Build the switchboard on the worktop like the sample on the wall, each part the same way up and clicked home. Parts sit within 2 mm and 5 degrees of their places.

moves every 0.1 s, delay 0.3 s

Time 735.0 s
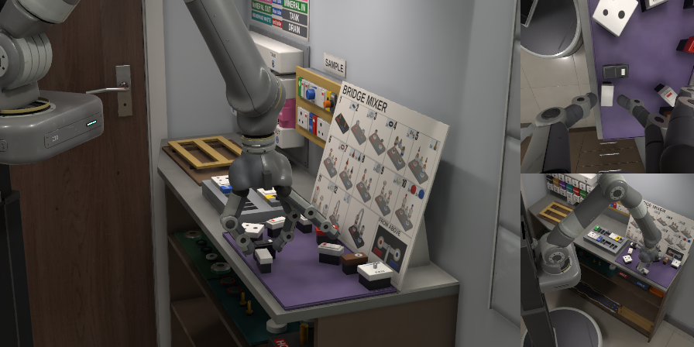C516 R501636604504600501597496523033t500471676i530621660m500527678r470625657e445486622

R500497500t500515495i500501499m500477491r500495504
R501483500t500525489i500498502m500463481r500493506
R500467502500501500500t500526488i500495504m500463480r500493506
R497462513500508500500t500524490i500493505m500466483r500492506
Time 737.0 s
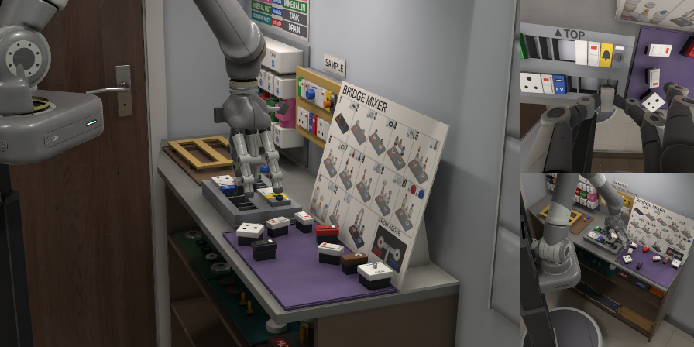C516 R491625671501600496537496407017t500479675i530601674m500519678r470597675e430478675

Ri500497501
hold
R500500500
R500500500500501500500
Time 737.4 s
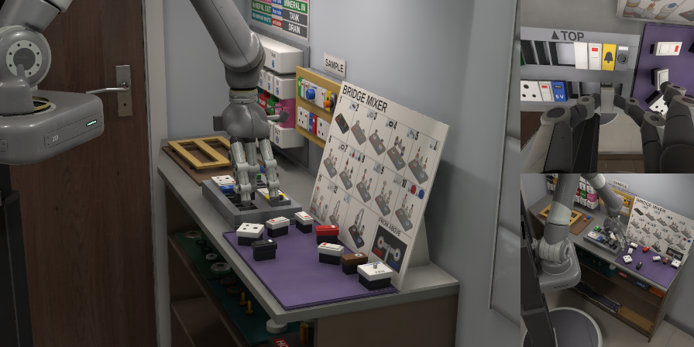C516 R491629672501600497534496406017t500479675i530598675m500519678r470595676e432480677

hold
hold
R499504500499500500500
R499508501499501499500
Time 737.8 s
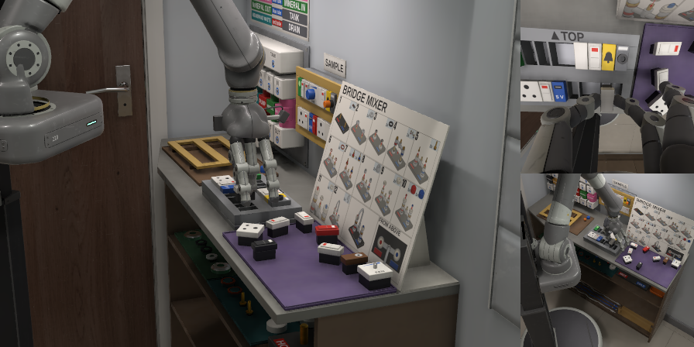C516 R491629672502600497534497406017t500479675i530596676m500519678r470595677e432480676

R499510501
R500509500
R500510499
R500510500
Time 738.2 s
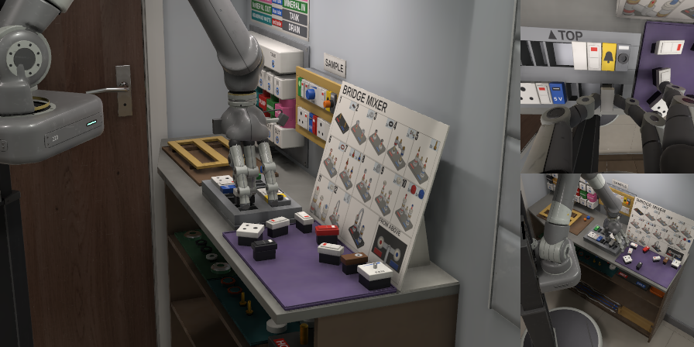C516 R491632672502600496533496406017t500479675i530596676m500519678r470595677e433481678

R500507500
hold
hold
hold
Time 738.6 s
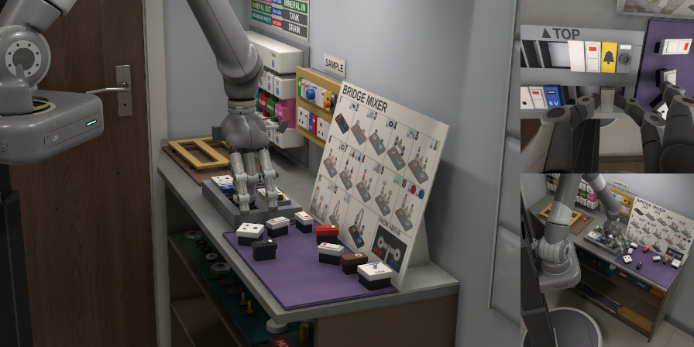C516 R490635672502600496533495406017t500479675i530596676m500519678r470595677e435483678

Rt500508497m500487495
R500500501t500499500m500499500
R500499501t500498500m500501500
R500498500t500497500m500502500
R500490500500500501500m500502500
R500482500501500501500
R500486500i500505497m500502500r500505497
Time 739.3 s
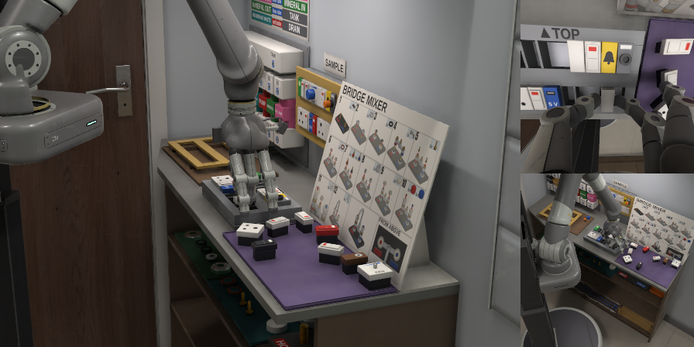C516 R491635672502600496533495406020t500477675i530596676m500521678r470595677e436483678

Rt500499500i500516491r500517491
R500500499i500517490r500517491
Ri500516490r500516490
Ri500513491r500510492
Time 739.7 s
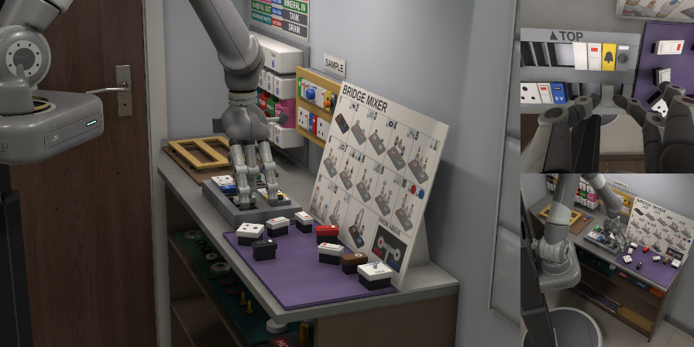C516 R490630672502600497533497406024t500475675i530597675m500523678r470596676e433480677

Ri500510492
Rt500504501i500508493m500495500r500511491
R500499501
R500499500t500504500m500495500
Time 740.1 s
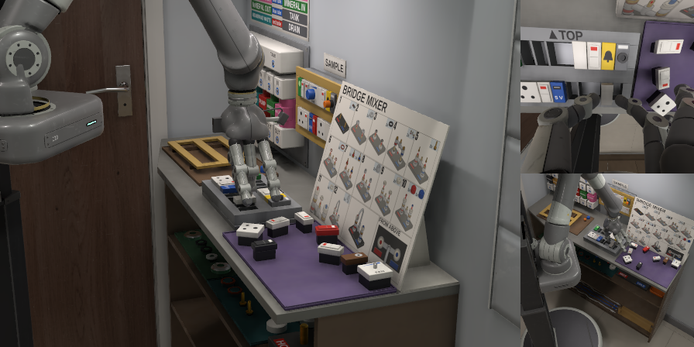C516 R490630672501600497533496406026t500475675i530614665m500524678r470614666e433480677

R500501500t500506500m500495500
Rt500506500m500495500
R500501500m500495500
Rt500505500m500495500
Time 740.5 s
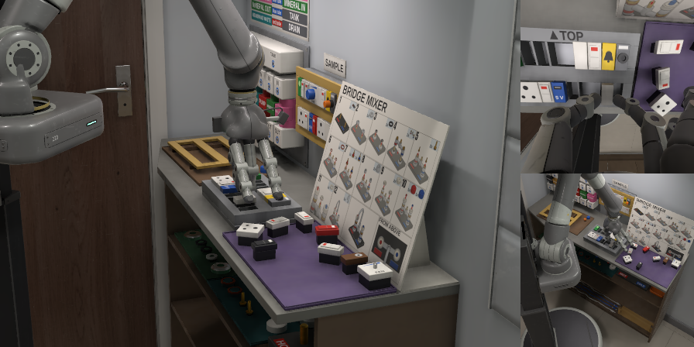C516 R490630672502600497533497406019t500477676i530624657m500520678r470622659e432480677

Rt500506500m500495500
Rm500494500
Rt500506500m500494500
R500504500t500504498i500500501m500493497
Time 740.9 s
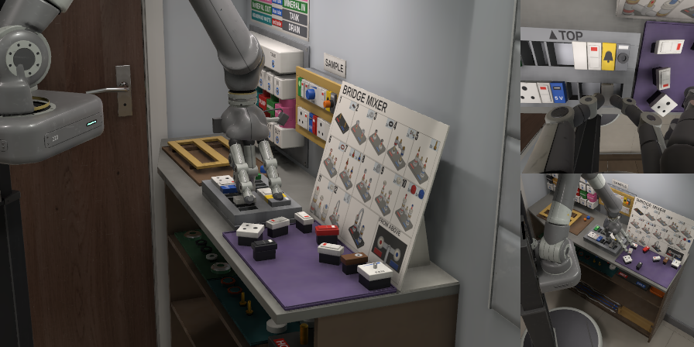C516 R490630672501600497533497406007t500484676i530624657m500514678r470624657e433480677

R500513500t500516493i500497503m500477488r500497502
R500518500t500520490i500493506m500470483r500491507
R499521501t500521489i500493506m500469483r500489509
R500519500t500532481i500492506m500455469r500493505
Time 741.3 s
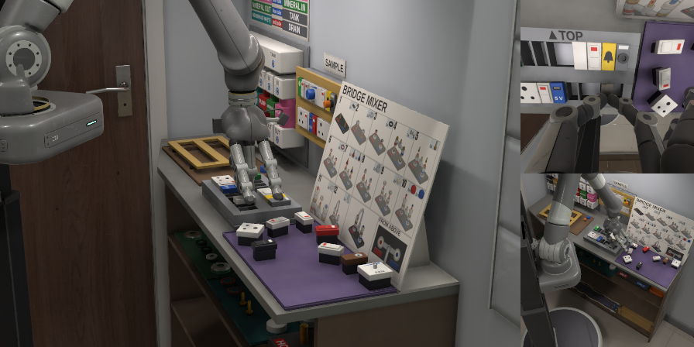C516 R490631672502600497533497406000t500488676i530624657m500509679r470624657e433481677

Rt500534479i500492506m500452466r500497502
R500519499i500492506m500453466r500499501
Ri500492505r500501499
Ri500492505r500501499
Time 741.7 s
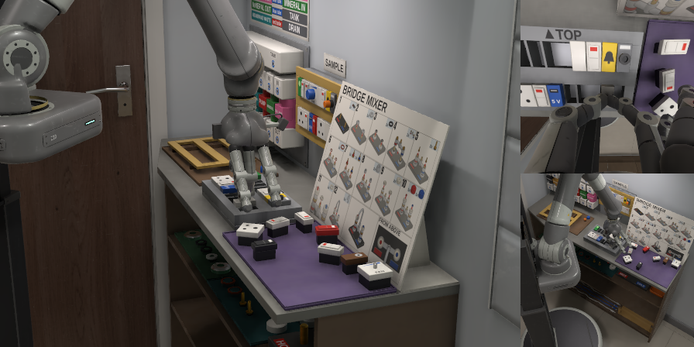C516 R491633672502600497533497406000t500490675i530617663m500507676r470611669e435482677

R500513499t500528483i500496502m500459472r500502499
R500502499t500506495i500507496m500485491r500508494
R500493499t500479501i500515490m500519502r500514489
R499486499t500473501i500515488m500532502r500514489
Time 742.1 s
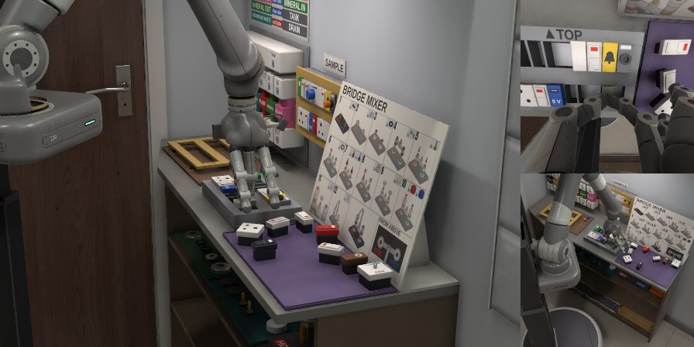C516 R490634672502600498533497406000t500491674i530607670m500507675r470608670e436482677

R499483496500506500500t500472502i500510492m500531503r500510491
R501484491500517500500
R502490484500529500500i500505496r500501499
R502495478500538500500r500505496
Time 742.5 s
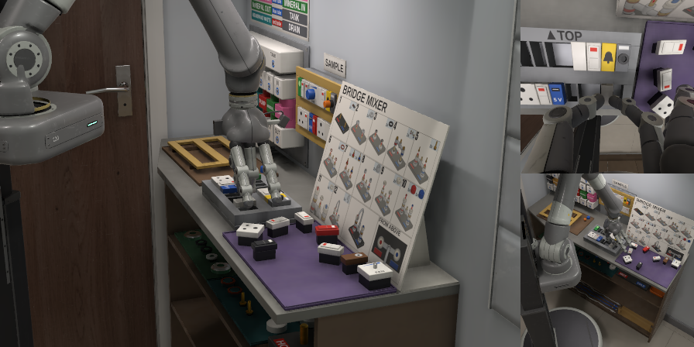C516 R491631672501600497533497406018t500478675i530619662m500519677r470620661e433481677

R503499475500543500500r500505496
R503500475500545500500r500502498
R502501475500545500500
R502500474499545500500r500501499
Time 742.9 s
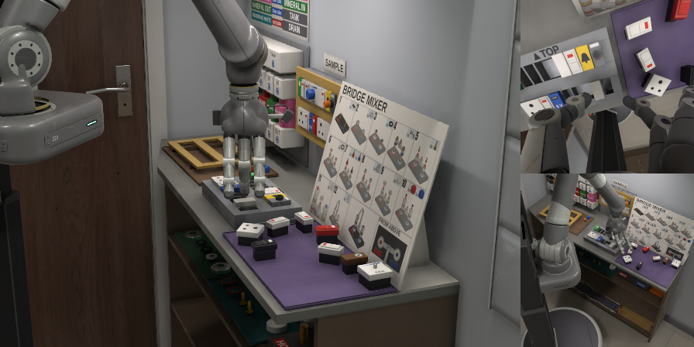C516 R491626665500600497493497400055t500460676i530624658m500538678r470622659e430479677

R502500474499545501500
R503500475500545500500e510513512
R503501475500545500500e511514511
R502501474500545500500
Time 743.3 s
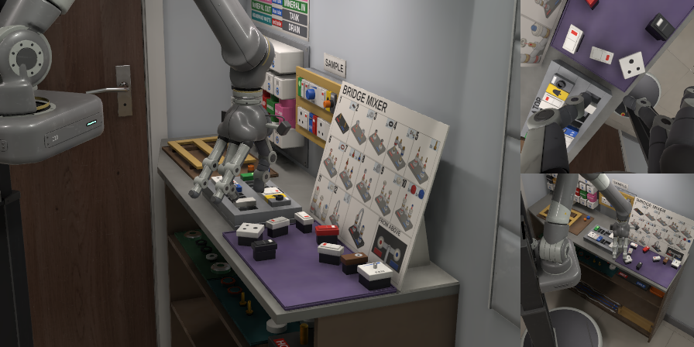C516 R492626656498600498437497423055t500460676i530624657m500538678r470622659e433483681

R502506476500541500500
R502515480499535500500
R501520486499524500500
R500518494500510500500
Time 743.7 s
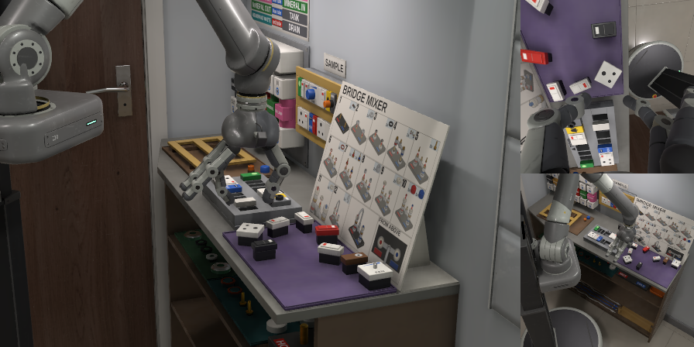C516 R493626643497600500401497490055t500460676i530624657m500538678r470624658e438488685

R499512498
R500505500
hold
hold
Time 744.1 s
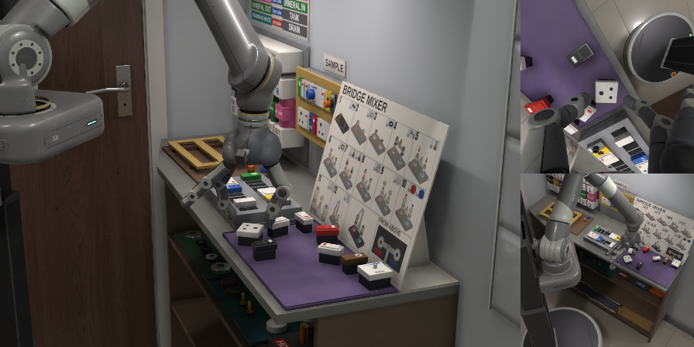C516 R494633637496600501404496527055t500460676i530624657m500538678r470624658e445496687

R499500500
hold
hold
hold
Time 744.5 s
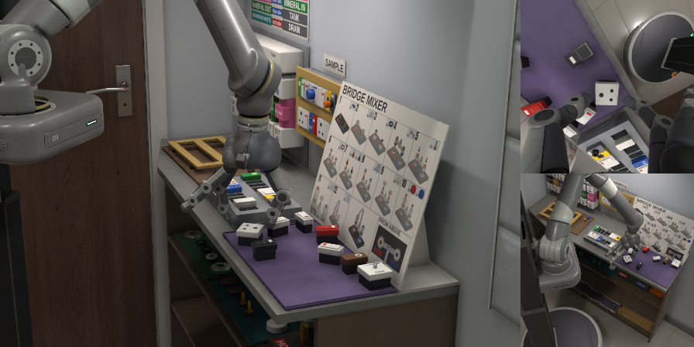C516 R494634637496600501404496527055t500460676i530624657m500538678r470624658e446497687

R500509500t500505500m500495500r500501499
R500517500
R500513499t500505500
Rt500505500m500495500
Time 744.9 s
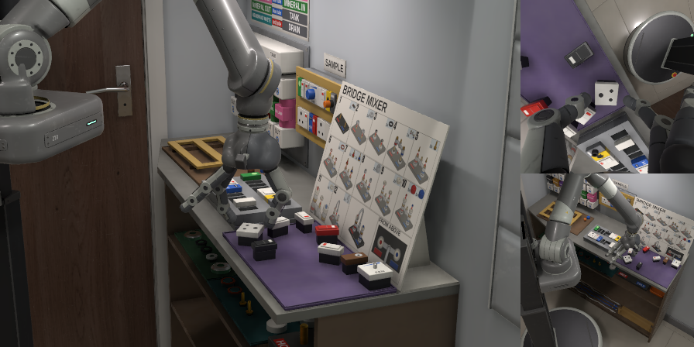C516 R494635637497600501404496527055t500460676i530624657m500538678r470624658e446497686

R499500500t500501500m500499500
R500497500t500509498i500498502m500487497r500500499
R500483500t500522493i500495504m500467488r500497502
R500468502500499500500t500534486i500493506m500452476r500494505
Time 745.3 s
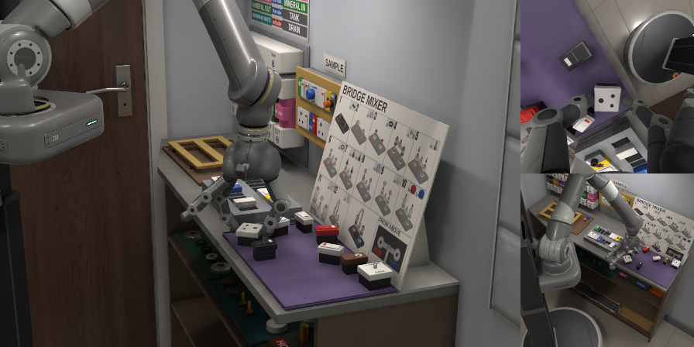C516 R494639637496600501404496527045t500465676i530624657m500533678r470623659e448500686

R497463513500491500500t500531487i500492506m500456479r500494505
R496468526500481500500t500528490i500492506m500461483r500495504
R495481540500471500500t500524492i500492506m500464486r500495503
R493494550500465500500t500522493i500492505m500467487r500496503
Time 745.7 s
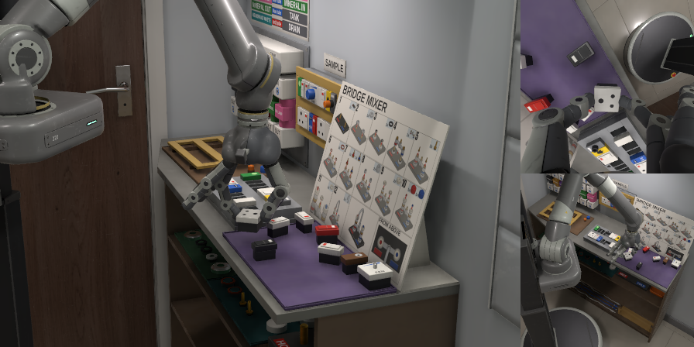C516 R494630638497600501403497524038t500468675i530619662m500529677r470615665e444495686

R492500554499469501500t500521493i500492505m500468488
R492501554500478501500t500520494i500492505m500470489r500496503
R492502554500489500500i500492505m500471490r500498501
R493503548t500519495i500492504m500472490
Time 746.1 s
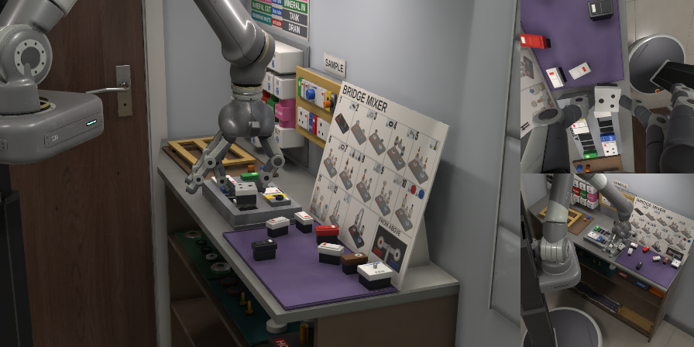C516 R491623654497600500401497486038t500468675i530611668m500530677r470609669e431486689

R495508532i500495502
R498512515t500518495i500497501m500473491r500498501
R500512504t500517495i500496502m500474491r500496502
R500509500501500500500t500516495m500476492r500495503
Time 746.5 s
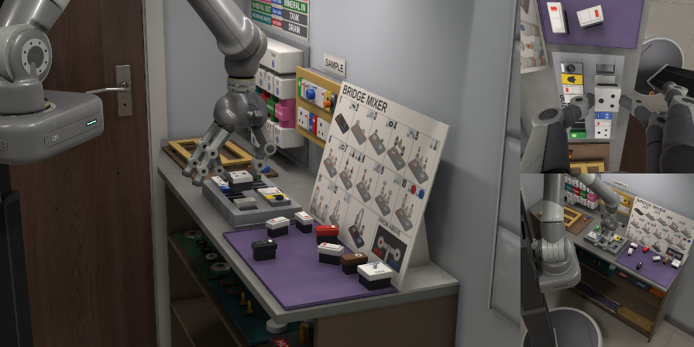C516 R488624676497600498406497466038t500468675i530601674m500530677r470607671e422486697

R500505500m500477493r500496502
Rt500515496m500478493r500496502
hold
Rt500514496m500479493r500497501
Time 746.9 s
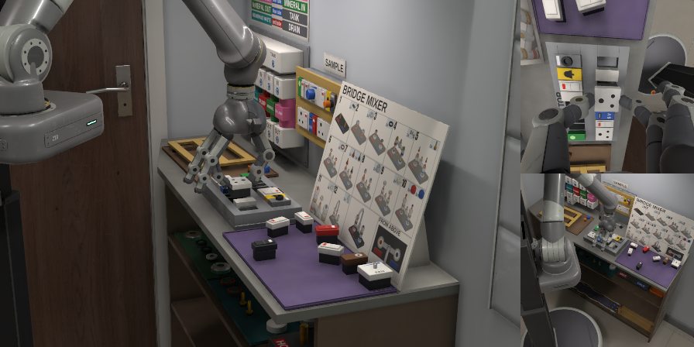C516 R487629681497600498406496466039t500468675i530595676m500530677r470603673e423489700

Rr500497501
Rr500497501
Rr500496501
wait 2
R500504500500500501500
R500508500
R500509500
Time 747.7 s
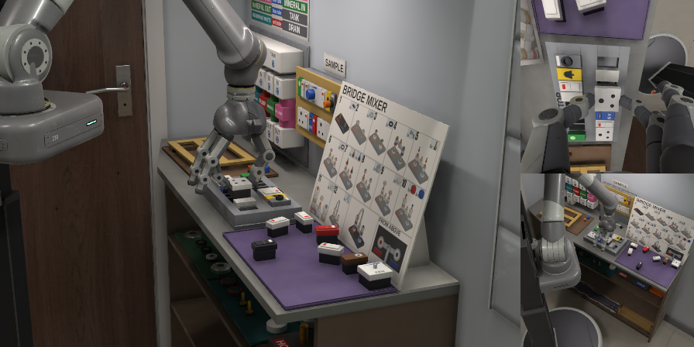C516 R487629681497600499406497466039t500468675i530595677m500530678r470595676e424489700

R500509500500499500500
R500510500
R500510500
R500506500
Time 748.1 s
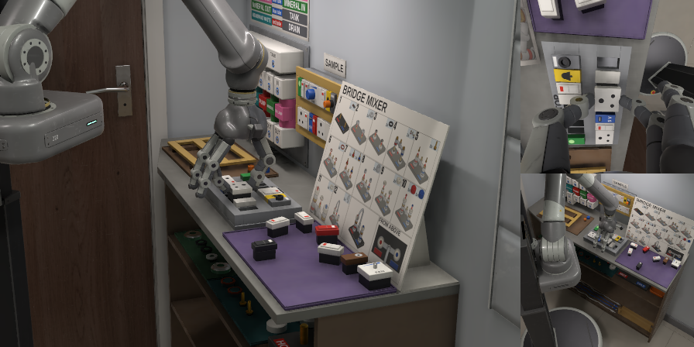C516 R487632681496600499406496466039t500468675i530595677m500530678r470594676e425491700

hold
Rt500515496m500477493
hold
Rt500512497m500482495
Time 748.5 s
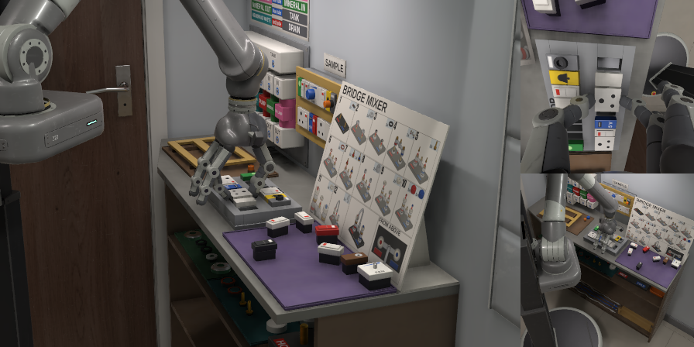C516 R488635681496600498406496465039t500468675i530595677m500530678r470594676e427493701

Rt500504499m500494498
Rt500499500m500501500
R500500500t500498500m500502500
R500497500499500501500t500496500m500502500
R500487500499500503500
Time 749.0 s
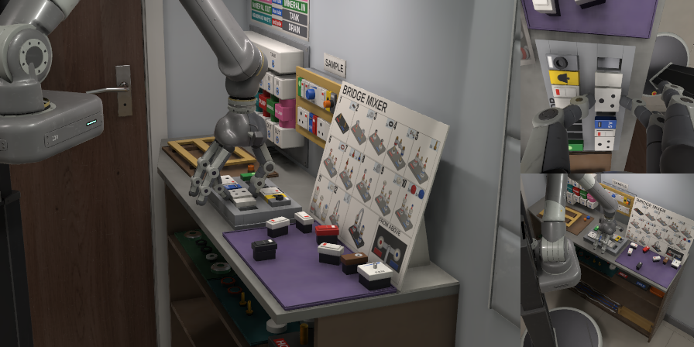C516 R487635681496600499406496465040t500468675i530595677m500531678r470594676e427492701

R498479499499500504500i500504498r500504498
R486482495498500506500i500516491r500516492
R475491491497500508500t500499500i500519489m500501500r500520489
R479499492497500507500i500519488r500516490
